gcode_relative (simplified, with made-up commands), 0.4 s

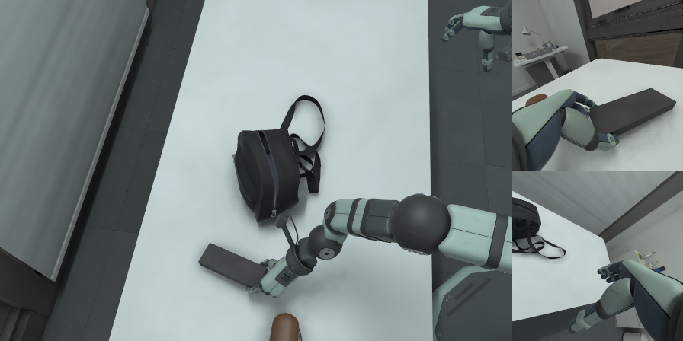R 523 45 382, 0 0 -100, 100 0 0, 81, tips 13 -10 103, 18 89 104, 3 90 105, -11 90 102. L 502 578 37, 52 25 -82, 42 -91 -1, 33, tips 13 -8 105, 12 -70 105, 5 -38 53, -9 -36 47. Camera 221 711 1108, 41 -24 -88, -59 -81 -6

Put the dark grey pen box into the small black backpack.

T1 G91 G1 X-0.3 Y-0.3 Z0.1
T2 G91 G1 X2.1 Y-2.9 Z47.3 A-7.1 B16.3 C-13.9 S18.5
